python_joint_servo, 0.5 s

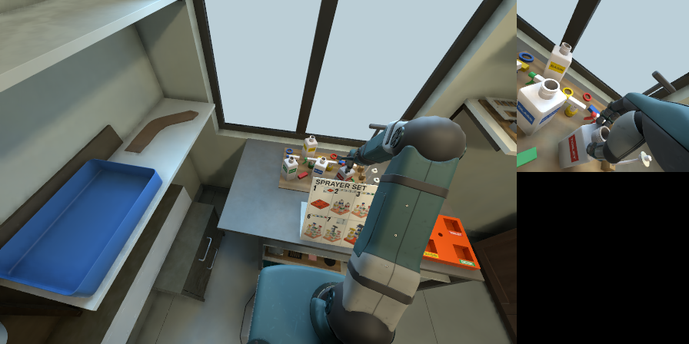R joints 13 43 101 -1 0, 662 -123 147, 0 0 -100, 98 -22 0, 34, tips 15 22 124, 24 71 125, 7 71 125. Torso joints 671. Base. Camera 14 187 855, 60 11 -79, 19 -98 0
arm.servo_j([0.227, 0.749, 1.754, -0.011, -0.005])
arm.gripper.move(0.034)
arm.move_thumb(0.015, 0.022, 0.124)
arm.move_index(0.024, 0.071, 0.125)
arm.move_middle(0.007, 0.071, 0.125)
torso.move(0.671)
base.move(0.000, 0.000, 0.000)

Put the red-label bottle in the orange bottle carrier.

arm.servo_j([0.237, 0.737, 1.743, 0.011, -0.006])
arm.gripper.move(0.044)
arm.move_thumb(0.015, 0.017, 0.124)
arm.move_index(0.024, 0.076, 0.125)
arm.move_middle(0.007, 0.076, 0.125)
